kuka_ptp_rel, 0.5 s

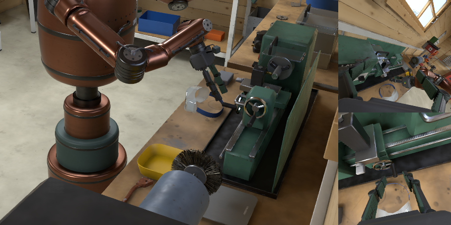R joints 65 33 -57 101 -141 89 71, 612 -18 983, 57 0 -82, 0 -100 0, 58. L joints 25 56 11 107 -81 64 -6, 576 254 1287, 62 -73 -29, -65 -68 33, 138. Torso joints 470. Camera 1077 -1781 1923, -31 81 -50, 92 39 7

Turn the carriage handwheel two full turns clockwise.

R: PTP_REL {A1 4.21, A2 1.34, A3 3.79, A4 6.06, A5 5.54, A6 7.99, A7 2.01}
R: GRIP(100.0)
